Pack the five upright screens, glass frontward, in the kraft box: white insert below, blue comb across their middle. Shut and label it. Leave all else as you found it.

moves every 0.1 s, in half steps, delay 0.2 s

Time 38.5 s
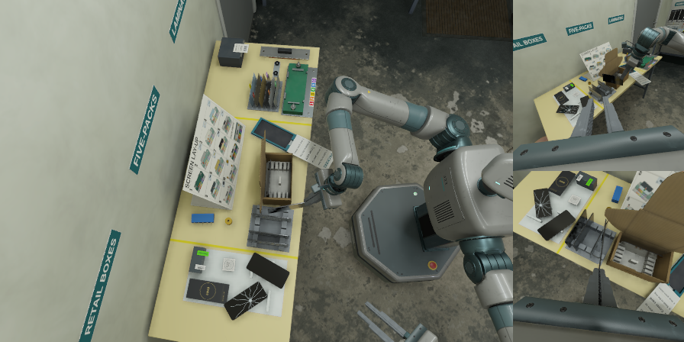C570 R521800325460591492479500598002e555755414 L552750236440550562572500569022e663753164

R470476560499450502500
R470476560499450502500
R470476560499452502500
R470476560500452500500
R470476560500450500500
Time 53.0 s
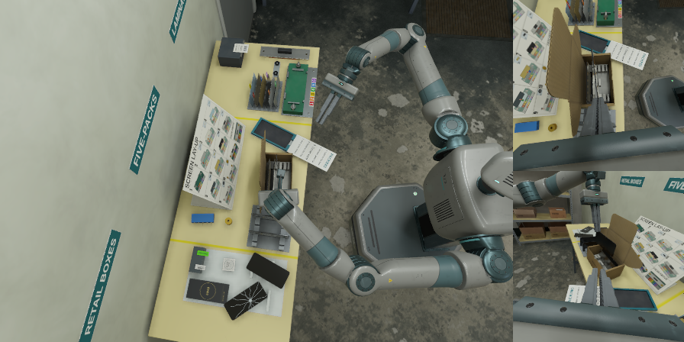C570 R536785399449550430419500559006e635783491 L495795336501591541600499501002e557767258

L499504512
L501500504
L501500502502502501500
hold
hold
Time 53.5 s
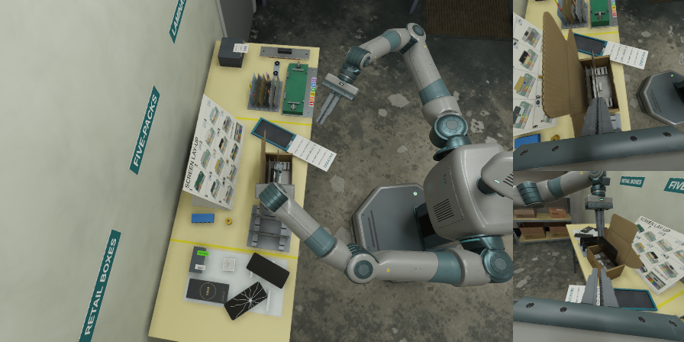C570 R536785399449550430419500559006e635783491 L494797341503591540600500494002e556767267

L502498499500500500500
hold
hold
hold
L503506497
L505518497
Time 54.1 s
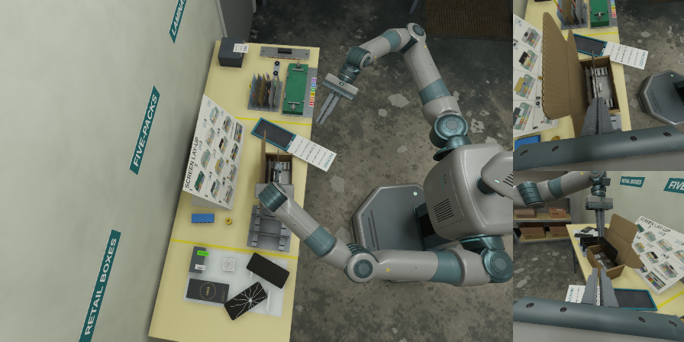C570 R536785399449550430419500559006e635783491 L494798341503591541600500493002e556767267

L505534497
L505548497
L505558497
L505564497499500502500
L503562497
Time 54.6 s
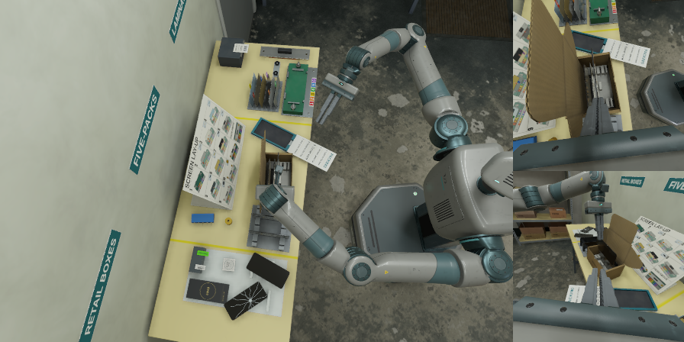C570 R536785399449550430419500559006e635783491 L494804341503591541600500493002e556771265

L503558497
L502548499
L504540499
L502532499
L502526499
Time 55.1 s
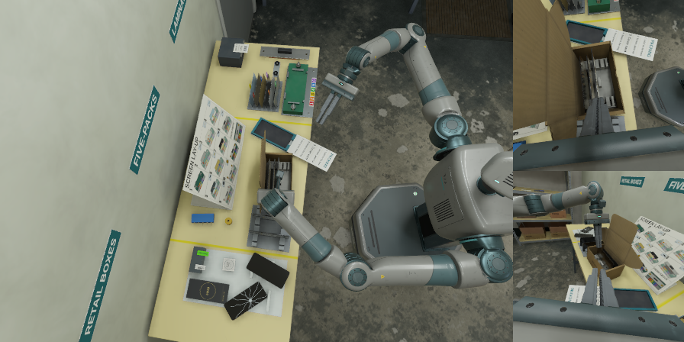C570 R536785399449550430419500559006e635783491 L494816341502592540600501493002e555780262

L503520497
L503514497
hold
L502502499
hold
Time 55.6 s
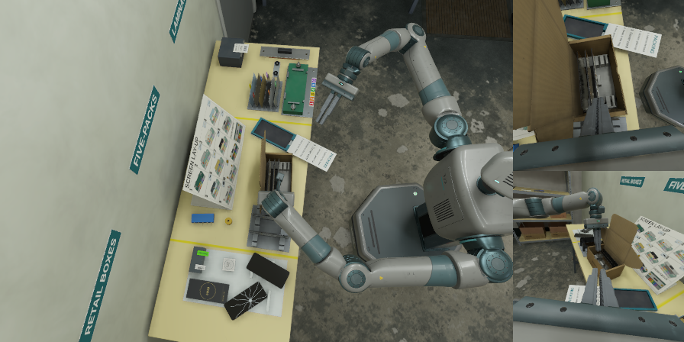C570 R536785399449550430419500559006e635783491 L494821341502591540600501493002e555783260

hold
L502498499500500500510
L502498499500500500506
L502492499
L502484499
L502472499
